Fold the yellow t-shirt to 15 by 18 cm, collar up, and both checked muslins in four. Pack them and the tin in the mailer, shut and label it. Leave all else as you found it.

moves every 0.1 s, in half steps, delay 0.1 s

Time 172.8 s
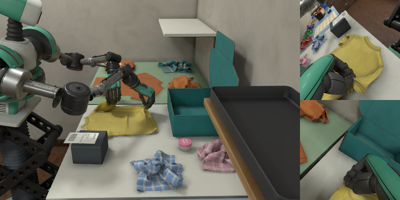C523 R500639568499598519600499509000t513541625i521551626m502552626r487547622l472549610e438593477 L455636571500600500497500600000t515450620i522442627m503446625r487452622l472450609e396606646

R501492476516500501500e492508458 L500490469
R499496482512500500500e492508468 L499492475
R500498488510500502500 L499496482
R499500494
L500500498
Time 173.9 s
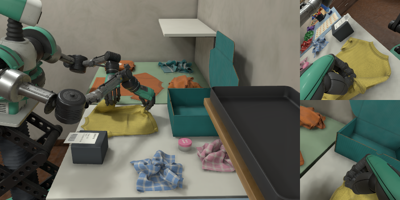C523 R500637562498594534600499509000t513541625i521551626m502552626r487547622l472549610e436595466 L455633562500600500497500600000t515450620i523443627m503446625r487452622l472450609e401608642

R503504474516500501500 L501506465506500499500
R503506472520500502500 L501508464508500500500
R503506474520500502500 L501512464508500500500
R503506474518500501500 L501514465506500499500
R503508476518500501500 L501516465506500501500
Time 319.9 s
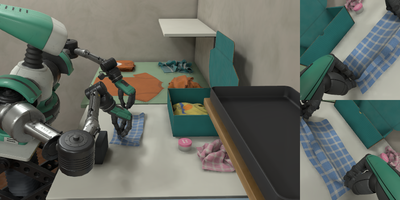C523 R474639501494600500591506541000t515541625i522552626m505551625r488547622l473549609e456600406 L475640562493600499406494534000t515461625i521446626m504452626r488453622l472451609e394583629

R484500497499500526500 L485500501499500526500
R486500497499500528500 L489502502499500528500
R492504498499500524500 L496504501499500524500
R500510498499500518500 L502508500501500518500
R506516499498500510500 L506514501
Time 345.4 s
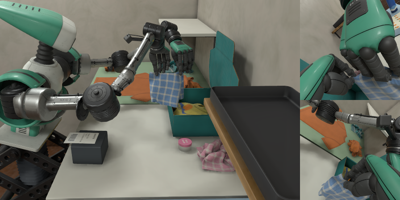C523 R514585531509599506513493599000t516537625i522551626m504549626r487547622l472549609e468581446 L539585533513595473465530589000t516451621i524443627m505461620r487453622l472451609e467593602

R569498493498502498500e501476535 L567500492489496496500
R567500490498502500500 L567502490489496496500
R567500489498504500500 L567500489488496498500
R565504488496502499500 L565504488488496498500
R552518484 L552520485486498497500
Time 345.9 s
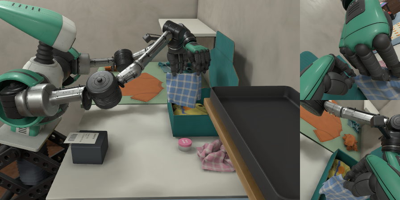C523 R532585528509600504515495599000t516537625i522551626m504549626r487547622l472549609e468575457 L557585531516592464463540584000t516451621i524443627m505462620r487453622l472451609e472589590

R534536482496498499500 L534538482486500499500
R519552483498496502500 L519554483487500502500
R509560487498494502500 L509560485489500502500
R504560491498496502500 L503562493492502500500
R502554492498496502500 L501554494494502501500
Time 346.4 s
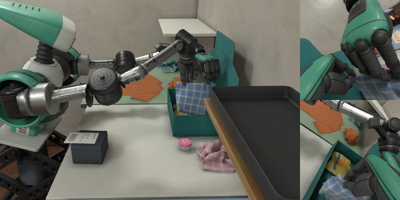C523 R540596524508600501512498599000t516537625i522551626m504549626r487547622l472549609e469577462 L565596527515587454462548579000t516451621i524443627m505462620r487453622l472451609e474591582

R499542494 L499542496
R499530496500498500500 L499530496
R498516498 L500514498498500500500
hold
L498500500
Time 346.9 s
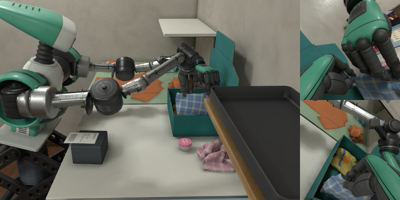C523 R541606523507600500510499600000t516537625i522551626m504549626r487547622l472549609e469583459 L566606525515586451463551578000t516451621i524443627m505462620r487453622l472451609e473597582

hold
hold
R500498500
hold
hold
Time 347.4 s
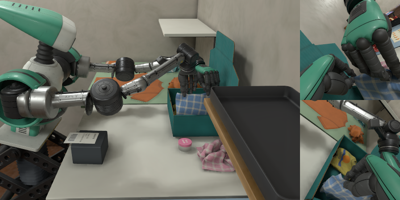C523 R541606523507600500510499599000t516537625i522551626m504549626r487547622l472549609e469583459 L565606525515586451463551578000t516451621i524443627m505462620r487453622l472451609e473598582

hold
hold
hold
hold
R499504494 L499504494
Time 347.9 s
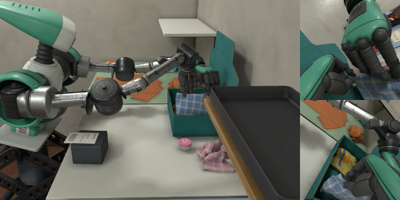C523 R541606523507600500510499600000t516537625i522551626m504549626r487547622l472549609e469583460 L565606525515586451463551578000t516451621i524443627m505462620r487453622l472451609e473598582

R500510488 L500510488
R499518482 L501518482
R500524478500502500500e499514471 L500524480e503506494
R500528480e499516471 L499528482e501508496
R501530486500502500500e499518475 L501530486500500500500e499510496
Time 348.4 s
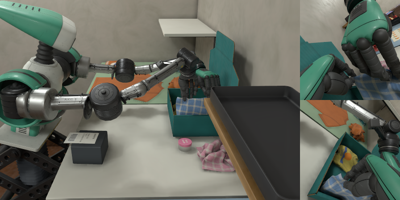C523 R541610519508600500511499599000t516537625i522551626m504549626r487547622l472549609e469586456 L566611521514586451463551578000t516451621i524443627m505462620r487453622l472451609e473599581

R500534492 L500534490
R501534496 L499534496
R499526506 L499526506
R497520516 L499518518
R497510526 L499512528
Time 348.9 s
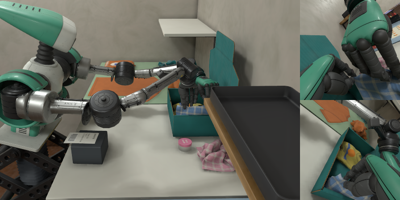C523 R541618518508600500511499599000t516537625i522551626m504549626r487547622l472549609e469590452 L566618521514586451463551578000t516451621i524443627m505462620r487453622l472451609e472602581

R498506532 L498506532
R499502536 L498502534
R497502536 L498502534
R498504534 L498506534502500500500
R498508534 L498510532504500501500
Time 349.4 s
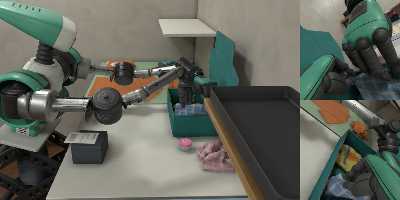C523 R540620527507600500511499599000t516537625i522551626m504549626r487547622l472549609e469590458 L565620529514586451463551578000t516451621i524443627m505462620r487453622l472451609e471604585

R498512532 L498512532506500501500
R498514532 L498512532506500501500
R498516530 L498516530
R498518530 L498518530504500499500
R496520530500502498500e501498515 L499520528506500499500
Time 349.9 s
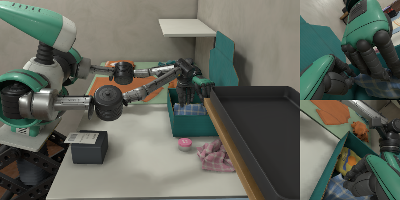C523 R540623534507600500511499599000t516537625i522551626m504549626r487547622l472549609e469591465 L565623537514588454462548579000t516451621i524443627m505462620r487453622l472451609e471605588

R497522528e500494510 L499520526508500500500
R497522524e500494512 L497522524506500499500
R497524524e499496514 L498524522506500499500
R500526522500502498500e500498512 L500526522506500499500
R500528522e498500510 L500526520506500499500
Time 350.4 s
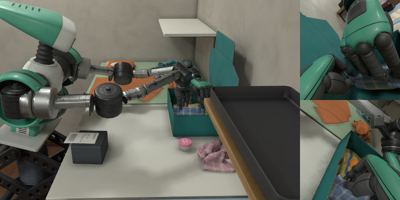C523 R540630542508600500512499599000t516537625i522551626m504549626r487547622l472549609e469590469 L565630544515590460463543582000t516451621i524443627m505462620r487453622l472451609e469606591

R498528520502502498500e500500508 L499528518506498501500
R497530518500502498500e499502506 L497530516508498502500
R499526514500502498500 L499526514506498499500
R498524512500502498500 L498524512504498499500
R498520508 L498520510504498501500
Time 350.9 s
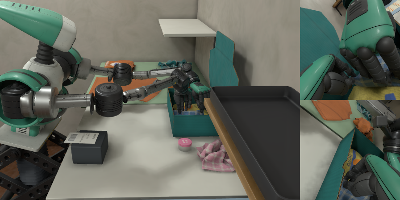C523 R540638547510599500514498599000t516537625i522551626m504549626r487547622l472549609e469590471 L564638549515592465462538584000t516451621i524443627m505462620r487453622l472451609e469607592

R499514506 L499514506
hold
R500502502 L500502500
hold
R498498500500502500500
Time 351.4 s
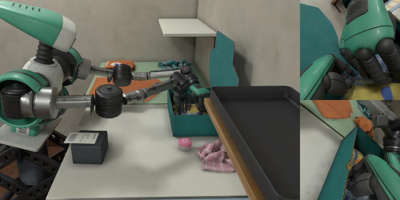C523 R540640548510599500514498599000t516537625i522551626m504549626r487547622l472549609e468592472 L564640550515593466461537584000t516451621i524443627m505462620r487453622l472451609e468609592

hold
R500498500
hold
hold
Rt505539479m501487492 Lt504475485r500499500
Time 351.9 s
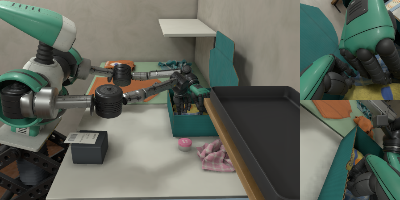C523 R540640548510599500515498599000t516537625i522551626m504549626r487547622l472549609e468592472 L564640550515593466461537584000t516451621i524443627m505462620r487453622l472451609e468608592

Rt503530486i498486493m501493495r500504500l500504501 Lt502484491i496519491m500496501r500495500l499496500
Rt501509496i499501498m500506498r500508500l499509501 L500498502t500503500i497503497m500488503r499486501l499491500
Rt499494500i499512500m499511499r500519502l500515500 Lt499518503i498494498m499477505r500485500l500485500
Rt499490500i499515500m499512498r500513500 Lt499522504i498494498m499479506r501488500l501489500
Rt499487501i498512500m500512500r500509499l501507499 Lt498524504i498495498m499484504r501493499l500493500
Rt500494500i499505500m500506500l501504500 Lt499510502i499497500m500492501l501495500
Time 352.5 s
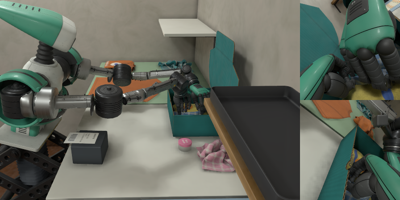C523 R540640548510599500515498599005t516538624i522557625m504557625r487560623l472560610e468592472 L564640550515593466461537584000t517457622i522439626m505449622r487440622l472440609e468608592

Ri499500500m500502501 Lt500501501r500498500
Rt500501500i500498500m500499500l500502500 Lt500497500
L498498500
Rm500499500 L498496502
R500498502
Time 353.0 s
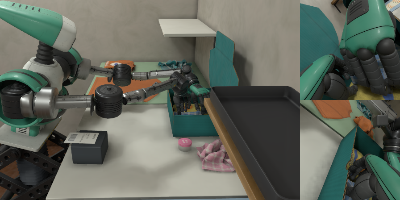C523 R540640548510599500515498599021t515529624i521564625m504565625r487564621l473566609e468592472 L564640550515593466461537584020t515471625i521435625m504436625r488435622l473433609e468608592

R500496502 L500496502
L500496502
hold
L500498502
hold
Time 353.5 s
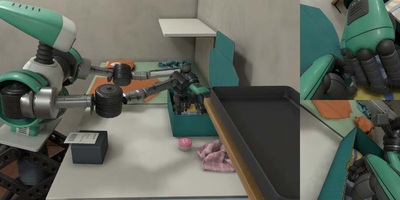C523 R540640548510599500515498599020t515529624i521564625m504564625r487564621l472567609e468592472 L564639551515593466461537584020t515471624i521435625m504436625r488435622l473433609e468608593

hold
hold
R498480502 L500482502
R498460502 L500462502
R498438502 L499438506
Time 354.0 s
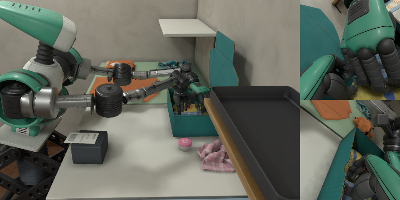C523 R540637548510599500515498599020t515529624i521564625m504564625r487564621l472567609e468591472 L565637551515593466461537584020t515471624i521435625m504436625r488435622l473433609e468608593

R496428497 L497428507502498500500
R494422487500502500500e502456480 L492422511506496501500
R489426473500506500500e504456456 L485428513510496502500e494474529
R484434458500506500500e502464437 L481434515510494502500e492476533
R479438449502506500500e499470429 L477438516510494502500
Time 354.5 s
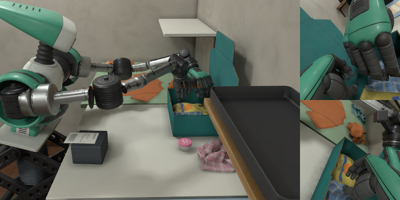C523 R539621546511599500517498599020t515529624i521564625m504564625r487564621l472567609e469582468 L563621554515594470459533585020t515471624i521435625m504436625r488435622l473433609e468602597

R474444444502510502500 L470444519513492505500
R470452445501512506500 L466448520517490507500
R467460447501512506500 L466458520519488508500
R469466451501510504500 L466466520517490505500
R473476460499508504500 L470478517513492505500
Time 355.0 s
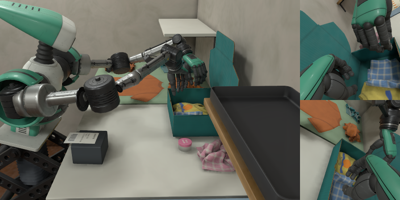C523 R531606531509600501527497596020t515529624i521564625m504564625r487564621l472567609e468576449 L555606560512598486450519584020t515471624i521435625m504436625r488435622l473433609e465597605

R481486474499506504500 L477484512509494504500
R488494488
L497498504
hold
hold
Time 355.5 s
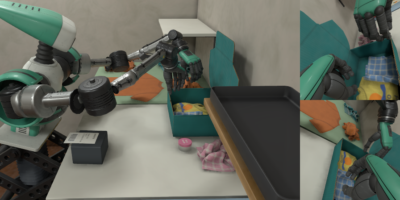C523 R527604526507600500530498595020t515529624i521564625m504564625r487564621l472567609e466574441 L551604562511599492446513583020t515471624i521435625m504436625r488435622l473433609e464595609

hold
hold
R498498481500506500500t500495500i500506500m500506500r500506500l500506500 L498500487500494502500t500505500i500496500m500495500r500495500l500495500
R495496460500514500500t500492500i500508500m500508500r500509500l500508500 L498500477501484504500
R492496437502522500500t500493500e479492441 L499504463501476504500
R490496427502528502500e469488431 L498506455499470504500
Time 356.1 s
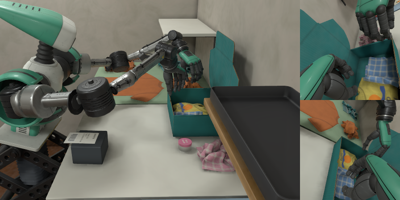C523 R527603523507600500534498594028t515525624i521569625m504569625r487569621l472571609e464574437 L551604560510599492442512581026t515474624i521432625m504432625r488431622l473429609e464595609

R489496420502530502500 L499512453499466506500
R491494421502530502500 L498514455501464506500
R493496421502528502500 L498518457501466506500
R495498422502528502500 L498520455499466506500
R497500422501530504500e462494452 L500522455499466506500e509498483
